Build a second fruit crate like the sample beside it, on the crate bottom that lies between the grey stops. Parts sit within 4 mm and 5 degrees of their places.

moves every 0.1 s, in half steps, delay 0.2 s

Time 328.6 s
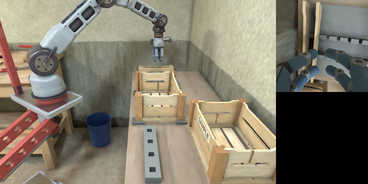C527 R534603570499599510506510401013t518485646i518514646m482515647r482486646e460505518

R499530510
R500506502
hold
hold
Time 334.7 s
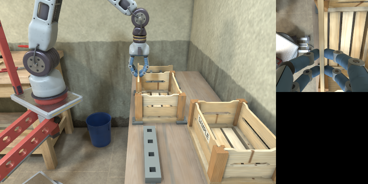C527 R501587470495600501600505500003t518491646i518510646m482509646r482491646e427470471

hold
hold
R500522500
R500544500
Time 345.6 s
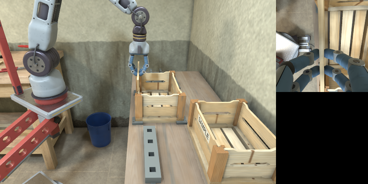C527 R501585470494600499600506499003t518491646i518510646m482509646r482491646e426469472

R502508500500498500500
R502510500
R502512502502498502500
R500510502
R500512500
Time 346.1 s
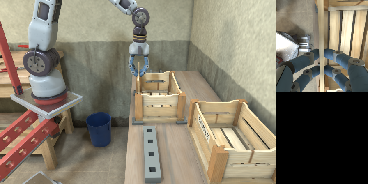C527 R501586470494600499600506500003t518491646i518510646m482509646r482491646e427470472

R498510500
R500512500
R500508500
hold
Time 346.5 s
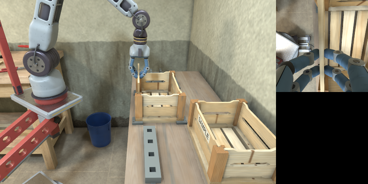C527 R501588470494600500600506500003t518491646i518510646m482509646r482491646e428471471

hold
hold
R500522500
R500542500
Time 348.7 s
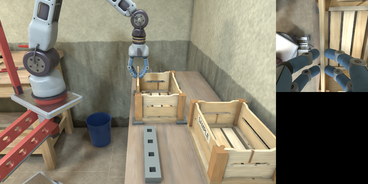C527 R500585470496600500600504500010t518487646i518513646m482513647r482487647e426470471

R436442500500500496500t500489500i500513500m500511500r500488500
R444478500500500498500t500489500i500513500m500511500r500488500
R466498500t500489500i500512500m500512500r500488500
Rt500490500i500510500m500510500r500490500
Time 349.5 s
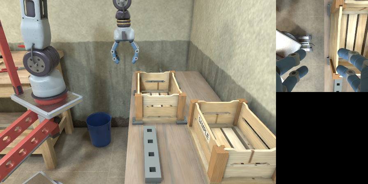C527 R486569470500600500600500500059t518463646i518538646m482537647r482463647e402464472

hold
hold
hold
hold
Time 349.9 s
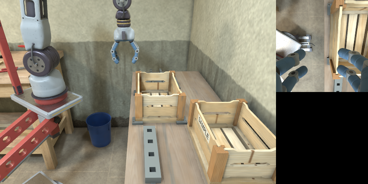C527 R486569470500600500600500500060t518462646i518538646m482538647r482462647e402464472

hold
hold
hold
hold
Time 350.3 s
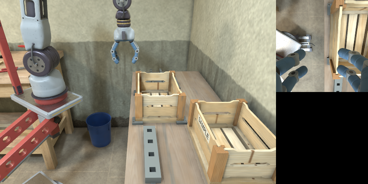C527 R486569470500600500600500500060t518462646i518538646m482538647r482462647e402464472

done
